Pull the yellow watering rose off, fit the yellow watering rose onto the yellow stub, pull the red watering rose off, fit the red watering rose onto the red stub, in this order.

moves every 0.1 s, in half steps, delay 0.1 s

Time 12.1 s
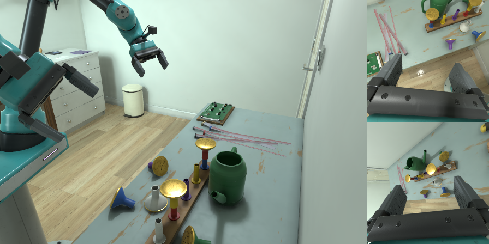C527 R454549352575566506460553425094 L473562481550571450422513439094

hold
L500504486498498498500
L504508465494498499500
L507516439488496498500
L508522418485492496500
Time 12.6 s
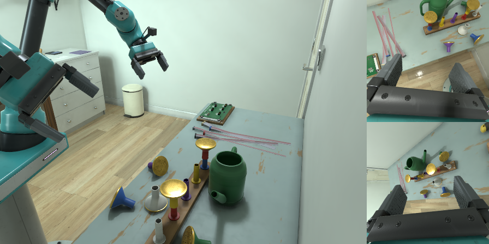C527 R454549352575566506460553425094 L474563476551569449423511438094

L508526404486490498500
L510526400486490500500
L512526398488490499500
L509526396490490499500
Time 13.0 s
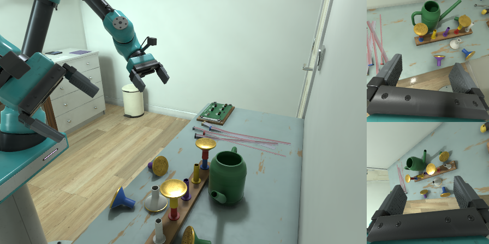C527 R454549352575566506460553425094 L476569455556563446428506431094

L509528396492488501500
L509528396492488501500
L511526396492488499500
L512524398492486497500
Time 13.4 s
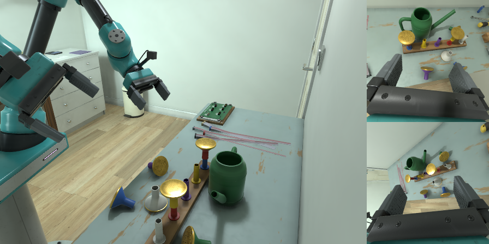C527 R454549352575566506460553425094 L478576433561559447434501425094

L512526398492482497500
L512528400494480497500
L510532400498478496500
L510532402500476496500
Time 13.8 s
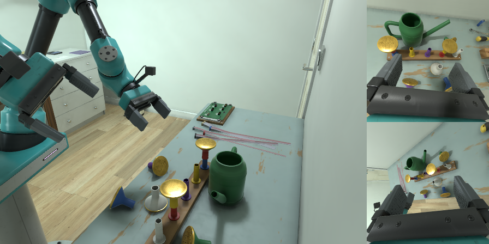C527 R454549352575566506460553425094 L481582410569556454445498416094

L510536404500476496500
L510540404500474498500
L509538412500474498500
L509534422502474500500
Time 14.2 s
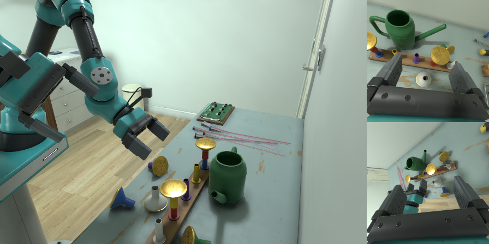C527 R454549352575566506460553425094 L483590389578554468463499407094

L506530435502478500500
L505524455500484500500
L503514473500492500500
hold
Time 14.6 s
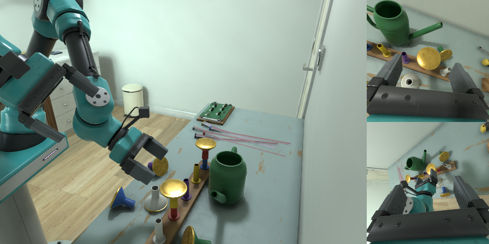C527 R454549352575566506460553425094 L485596377582554481477500403094

L500500498
hold
L500500500500500500487
L508508497
L519522494
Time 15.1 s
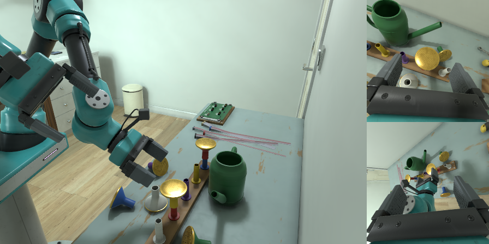C527 R454549352575566506460553425094 L485597376582554481477500403090

L527534491
L529542490
L527540491
L523538493
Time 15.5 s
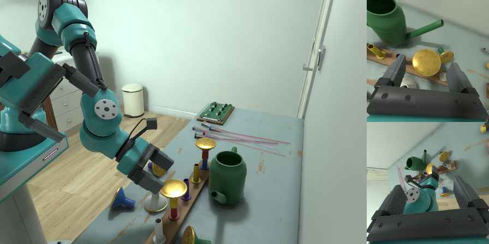C527 R454549352575566506460553425094 L490603374582554481477500403081

L519532494
L516526496
L508516499
L502506500
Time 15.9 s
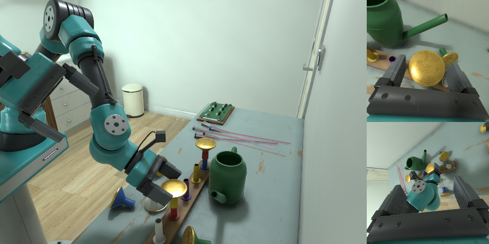C527 R454549352575566506460553425094 L494610373582554481477500403081

hold
hold
L500500500500502500460
L500500500500502500460
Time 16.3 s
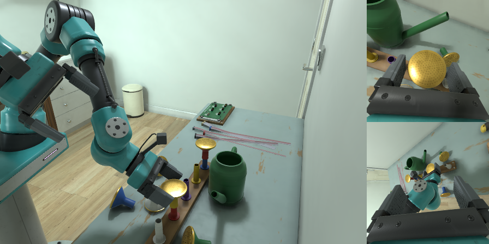C527 R454549352575566506460553425094 L495611373582554481477500403081

L500500500498500500460
L500500500498500500460
L500498500500500500490
L500492498500500500490
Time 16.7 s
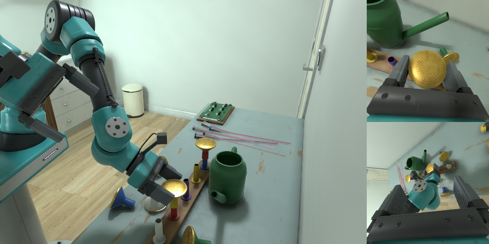C527 R454549352575566506460553425094 L495611373582554480477500403068

L500486498500500500490
L500476498
L500466500
L500462500
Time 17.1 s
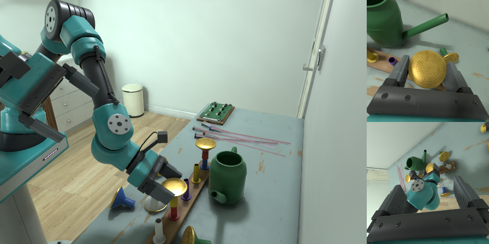C527 R454549352575566506460553425094 L495609373581555481477500403068

L498466500
L498472500
L498478500
L500492500
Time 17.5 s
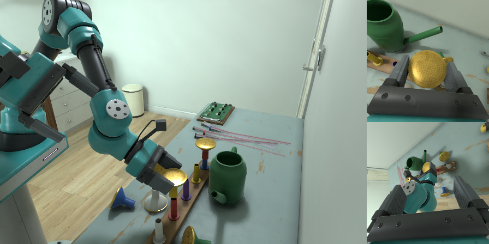C527 R454549352575566506460553425094 L494601373582554480477500403068

hold
hold
hold
L508498517500492500500
L517494536500484500500
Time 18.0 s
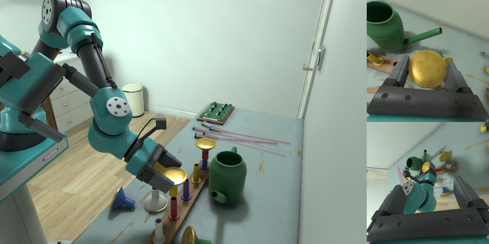C527 R454549352575566506460553425094 L495601373582554480477500403068

L525492553500478500500
L530494565500472500500
L533498572500468500500
L536500576500466498500
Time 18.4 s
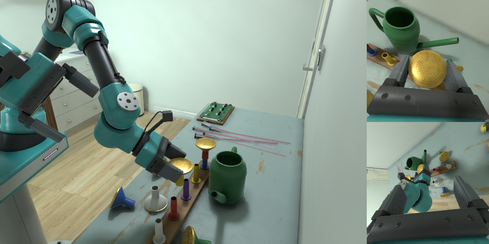C527 R454549352575566506460553425094 L499600383584554494493500400068

L534500576500466498500
L533502574502468500500
L531508569502470500500
L525516559500474500500
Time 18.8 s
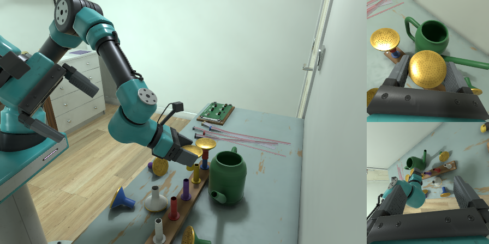C527 R454549352575566506460553425094 L507600400583554515518500402068

L517518542500480500500
L511516527500486500500
L505508511
L500502504500498500500
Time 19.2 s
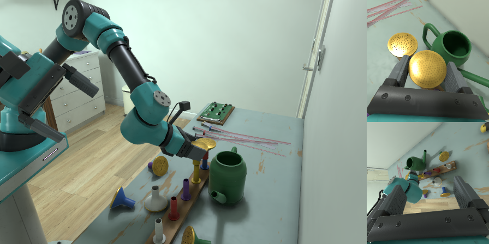C527 R454549352575566506460553425094 L511603410580554527533500405068

L498500500
hold
hold
L502504500
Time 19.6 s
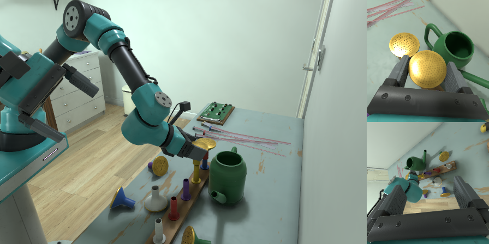C527 R454549352575566506460553425094 L511604410579554528533500406068

L502510498
L500512498
L500510500
L500510500
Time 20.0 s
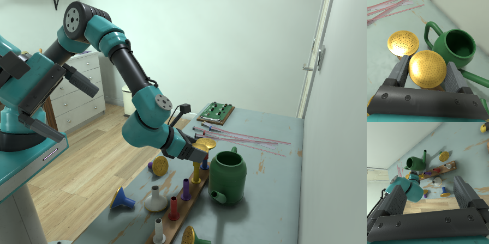C527 R454549352575566506460553425094 L511606410579554528533500406068

L500510500
hold
hold
hold
L500510500
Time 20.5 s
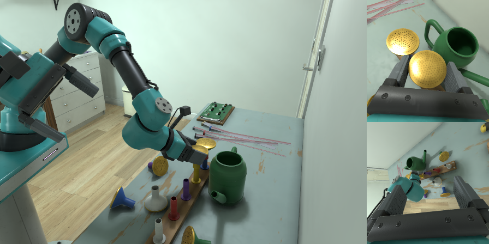C527 R454549352575566506460553425094 L511607410579554528533500406068

L500520500
L500526500
L500524500
L500526500
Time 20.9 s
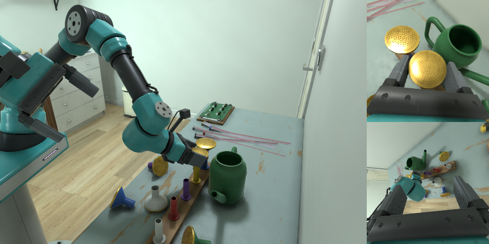C527 R454549352575566506460553425094 L512609410580553528534500406068

L500530500500500502500
L500530500
hold
L500512500
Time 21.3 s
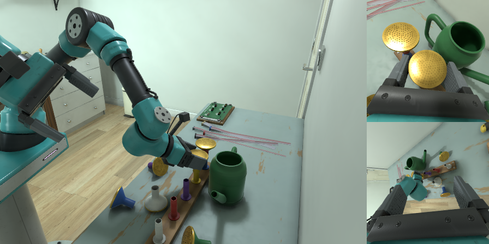C527 R454549352575566506460553425094 L512612410580552529534499406068

L500504502
L500500502
L500496500
L500494500
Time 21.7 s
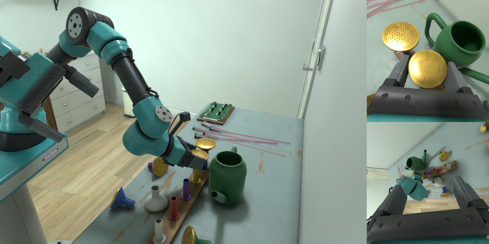C527 R454549352575566506460553425094 L512612410580554528534499406068

hold
hold
L500500500500500500500
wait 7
L500500500500500500510
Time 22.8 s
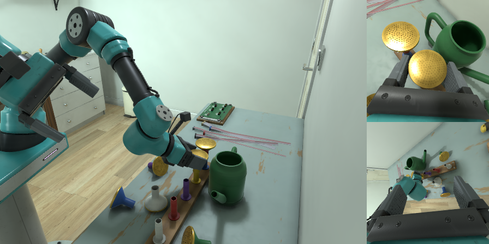C527 R454549352575566506460553425094 L512612410579554528534499406068

L500500500500500500509
hold
hold
L498496500
L494478499502500500500
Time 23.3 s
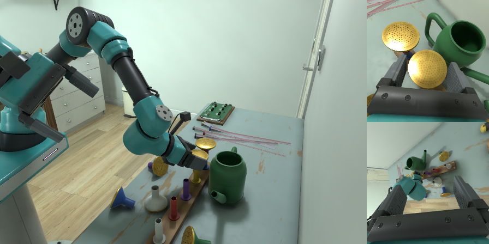C527 R454549352575566506460553425094 L512611410579554528534499406077

L490458497
L486450498
L488454501500502500500
L494466503498512502500
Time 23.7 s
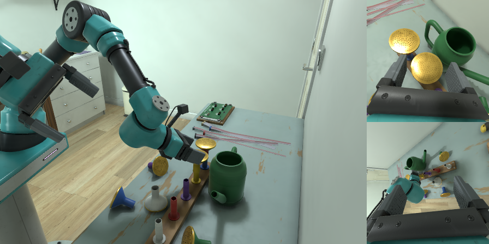C527 R454549352575566506460553425094 L509604410579554528534500406077

L499478506496522502500
L503486512497530504500
L506490513497534504500
L508492517497534504500
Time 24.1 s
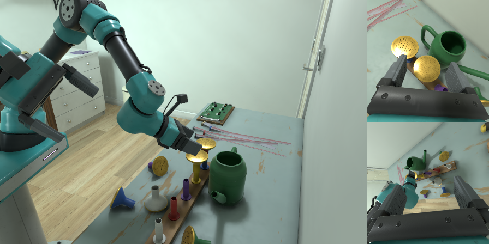C527 R454549352575566506460553425094 L509598411582556515519499402077

L508494515497536504500
L508498517497536504500
L506500519497534504500
L506500519497534504500
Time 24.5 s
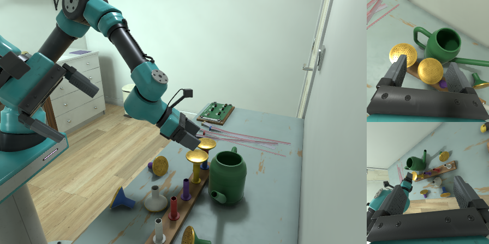C527 R454549352575566506460553425094 L511597415581558492492497400077

L508500519496536502500
L508500519498536500500
L506500519498534502500
L506498519498534502500
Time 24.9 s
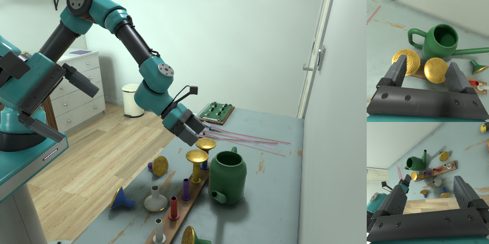C527 R454549352575566506460553425094 L512597419574559468463494407077

L509498521498536500500
L507498521498536498500
L507498523498534498500
L507498521498534496500
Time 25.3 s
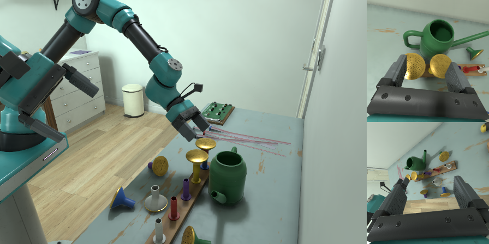C527 R454549352575566506460553425094 L514597423564559451443493418077

L507500521498534496500
L507498521498534496500
L507498521498536496500
L507500521500534496500
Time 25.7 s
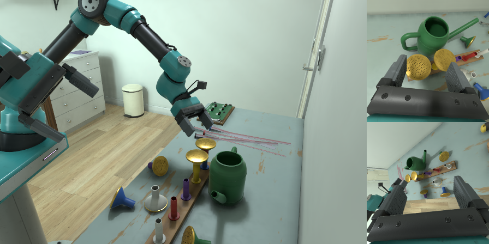C527 R454549352575566506460553425094 L515596429548556433421494438077

L505500522499534494500
L505498522499534494500
L505498524501534494500
L504500520501532496500
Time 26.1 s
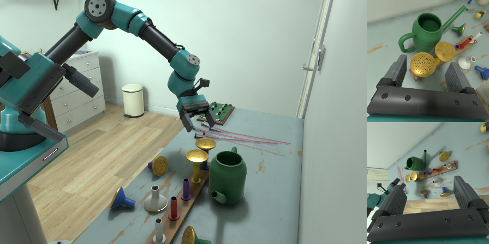C527 R454549352575566506460553425094 L516596433534555423409497458077

L504500518500526496500
L501500510500516498500
L500500502
hold
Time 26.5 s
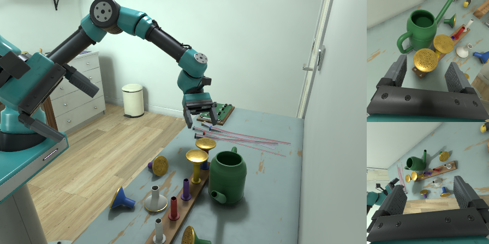C527 R454549352575566506460553425094 L517596436520554418403500477077

L500500500
L500502498500500500504
L504514485
L507526473
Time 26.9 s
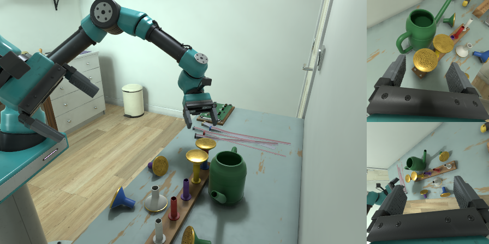C527 R454549352575566506460553425094 L517596436520554418403500477081

L508534467
L508536467
L508538471
L507534477
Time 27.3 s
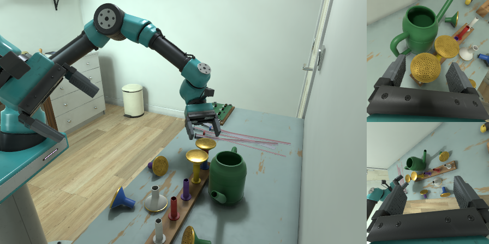C527 R454549352575566506460553425094 L519604429520554418403500477081

L504528483
L503520490
L501510496
hold
